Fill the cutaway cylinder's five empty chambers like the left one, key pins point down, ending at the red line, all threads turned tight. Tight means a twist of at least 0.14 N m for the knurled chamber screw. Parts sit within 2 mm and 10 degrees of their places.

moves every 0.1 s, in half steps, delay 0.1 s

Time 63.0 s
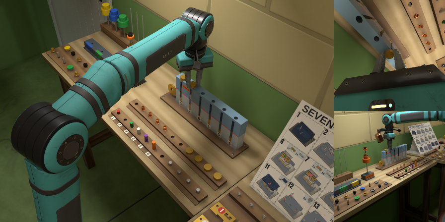C544 R519692478500600500401500487024

R500498500500502500500
hold
R500498500500496500510
R500498500500462498507
R500498500500418500500
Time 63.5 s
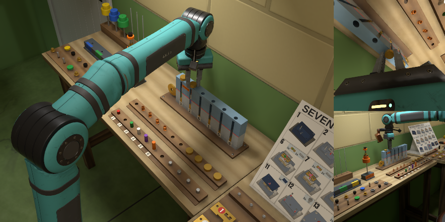C544 R519692478500600500401500483024

R498498500500382500500
R498498499502370501500
R498498499502366501500
R500498497500368500500
R500498497500370500500
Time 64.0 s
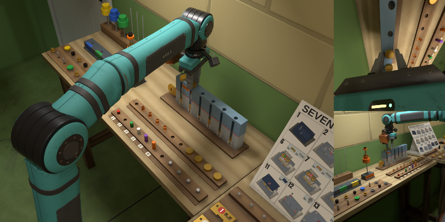C544 R519692478500600500460500409031

R499498498500370500500
R500496498500370500500
R498496498500376500500
R498498498500444500500
R498498499500532500485
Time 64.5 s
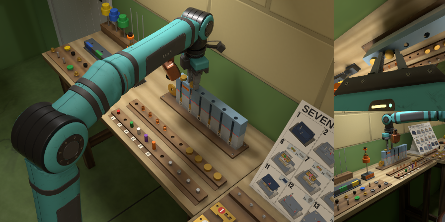C544 R519692478500600500548500412031

R498498499500602500500
R498498499500628500500
R498498500500632500500
R500498498500630500500
R500498498500630500490
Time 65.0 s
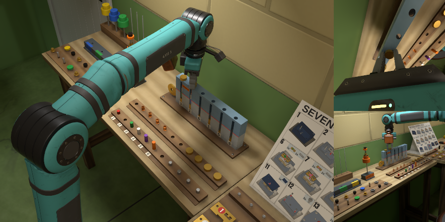C544 R519692478500600500451500413024

R499498498500630500500
R499498498500630500500
R499498499500624500500
R498498499500556500500
R498498499500468500510
